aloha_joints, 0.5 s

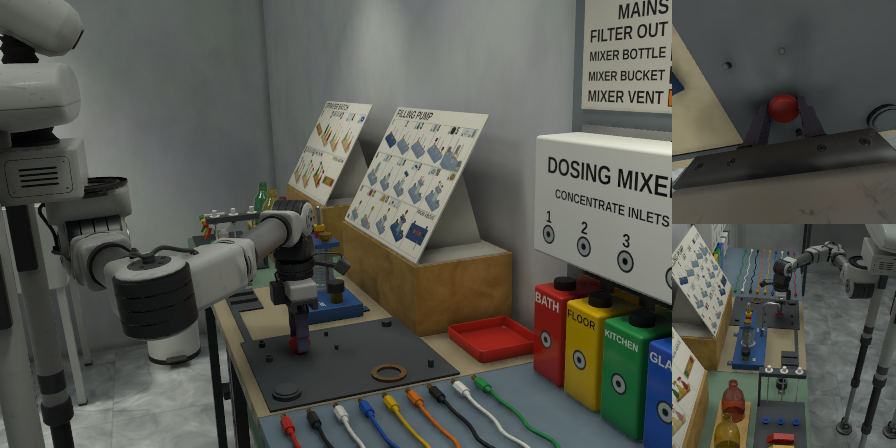R joints 82 91 -86 136 -87 93 -126, 565 -83 24, 0 0 -100, -1 -100 0, 38. Torso joints 549. Base. Camera 315 -1135 485, 29 93 -23, 95 -31 -5
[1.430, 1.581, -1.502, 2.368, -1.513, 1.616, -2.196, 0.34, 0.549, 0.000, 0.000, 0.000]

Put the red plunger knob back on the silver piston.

[1.375, 1.697, -1.273, 2.303, -1.274, 1.708, -2.170, 0.00, 0.549, 0.000, 0.000, 0.000]
